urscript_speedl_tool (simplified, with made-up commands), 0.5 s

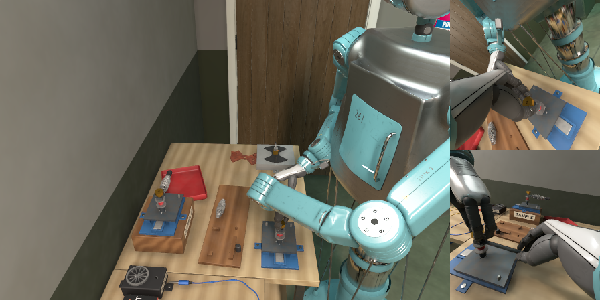R 155 739 840, -20 81 -55, -97 -12 19, 3, tips 15 38 125, 23 56 125, 6 55 126. L 140 718 729, 0 100 0, -46 0 -89, 19, tips 15 -30 124, 23 -64 125, 7 -65 125. Base. Camera 825, -2 53 85, 100 3 0

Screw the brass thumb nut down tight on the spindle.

right: speedl(in_tool([0.000, 0.000, 0.000, 0.00, 0.00, 0.00]), a=5)
right: rq_move(253)
right: set_thumb([-0.001, 0.000, -0.002])
right: set_index([0.002, 0.002, 0.002])
right: set_middle([0.000, 0.000, 0.000])
left: speedl(in_tool([-0.003, 0.000, -0.002, 0.00, -0.01, 1.29]), a=5)
left: rq_move(243)
left: set_thumb([0.000, 0.000, 0.000])
left: set_index([0.000, 0.000, 0.000])
left: set_middle([0.000, 0.000, 0.000])
set_base([0.000, 0.000, 0.000])
